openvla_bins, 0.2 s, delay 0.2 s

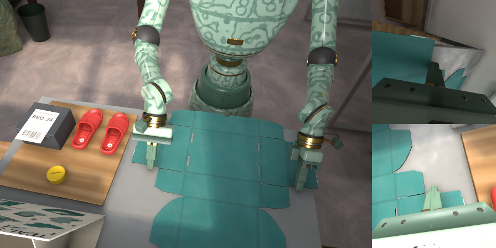R -104 117 863, -11 96 24, -99 -13 6, 0. L 321 175 838, -12 96 25, -9 24 -97, 0. Base. Camera 1557, 4 -64 -77

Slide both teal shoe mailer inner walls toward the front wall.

132 108 145 128 128 128 0 131 108 144 128 128 128 0 128 128 128
